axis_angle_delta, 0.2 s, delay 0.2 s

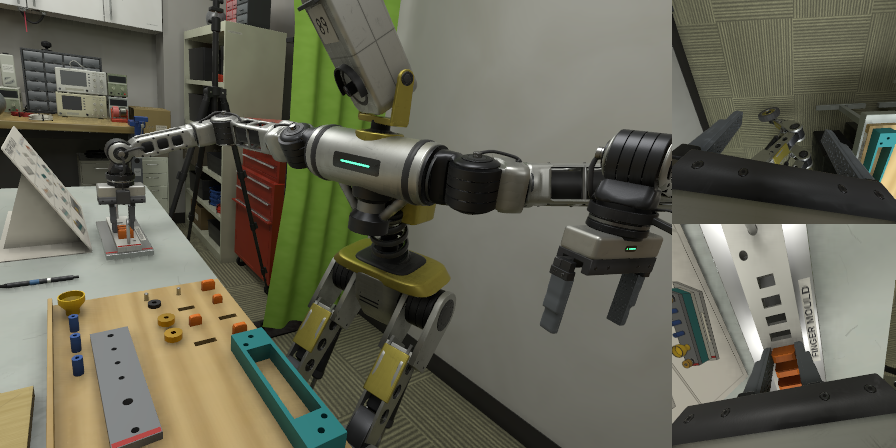R 324 -609 45, 0 0 -100, -97 25 0, 30. L 169 450 206, 0 0 -100, 86 -51 0, 110. Base. Camera 743 481 441, -74 -60 -30, -65 75 11

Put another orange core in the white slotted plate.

right position: 0.0 0.0 0.4; gripper: 4.0
left position: 0.0 0.0 0.0
base: 0.0 0.0 0.0
